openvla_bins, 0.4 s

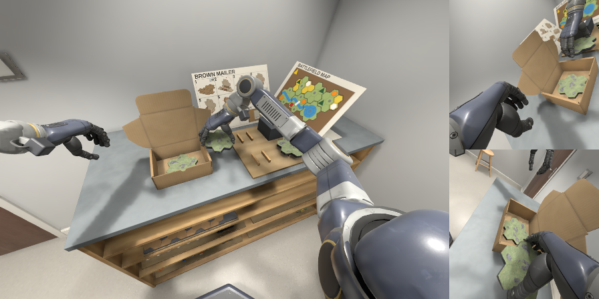R -28 -28 638, 2 73 68, -100 3 0, 96, tips 16 -12 121, 21 105 124, 4 102 126, -12 98 122, -28 98 106. L -367 0 475, 6 53 84, -23 83 -51, 28, tips 15 -25 124, 21 -69 125, 4 -68 125, -12 -69 121, -27 -71 109. Base. Head -19 43. Camera 1378, 0 -73 -68

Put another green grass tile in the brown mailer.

55 144 116 127 115 116 226 128 128 128 128 128 128 128 128 128 128 128 128 128 128 128 128 128 128 128 128 128 74 128 128 128 128 128 128 128 128 128 128 128 128 128 128 128 128 128 128 128 128
